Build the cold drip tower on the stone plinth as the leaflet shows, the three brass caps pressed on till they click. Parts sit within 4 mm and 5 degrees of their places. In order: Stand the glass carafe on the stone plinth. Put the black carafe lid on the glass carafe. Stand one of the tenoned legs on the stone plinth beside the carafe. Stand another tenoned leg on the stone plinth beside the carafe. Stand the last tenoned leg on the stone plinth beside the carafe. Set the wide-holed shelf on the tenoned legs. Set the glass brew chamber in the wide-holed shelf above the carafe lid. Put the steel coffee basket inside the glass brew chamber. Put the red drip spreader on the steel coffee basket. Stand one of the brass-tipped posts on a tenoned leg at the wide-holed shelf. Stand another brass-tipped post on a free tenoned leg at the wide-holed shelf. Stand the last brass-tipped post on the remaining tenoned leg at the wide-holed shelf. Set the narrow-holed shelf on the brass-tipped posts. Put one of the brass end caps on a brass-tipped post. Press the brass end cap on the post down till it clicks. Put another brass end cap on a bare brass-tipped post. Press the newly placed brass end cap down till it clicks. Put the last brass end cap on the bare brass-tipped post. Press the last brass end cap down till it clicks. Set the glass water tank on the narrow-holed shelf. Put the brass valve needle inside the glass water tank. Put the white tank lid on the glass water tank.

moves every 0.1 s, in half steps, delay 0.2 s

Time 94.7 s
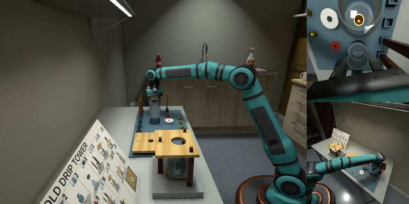C520 R500619566500600499403500474055

R503408497
R502386494
R504372486
R505364472
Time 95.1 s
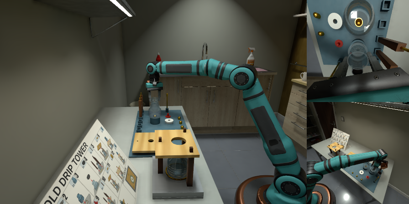C520 R500607566500600499403500474055

R509370451
R511384426
R515406403
R519430383
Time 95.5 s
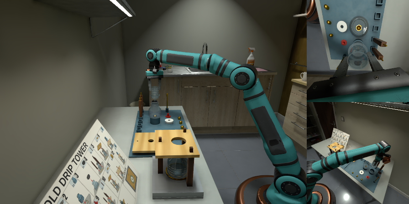C520 R501585561500600499403500474055

R520452369
R522470363
R520482361
R523488359
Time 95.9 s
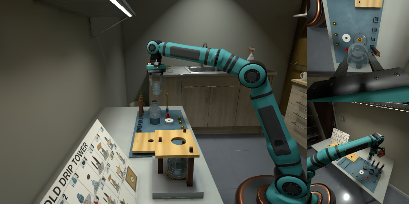C520 R504574542500600500403500474055

R521490357
R523490357
R523490357
R523490359
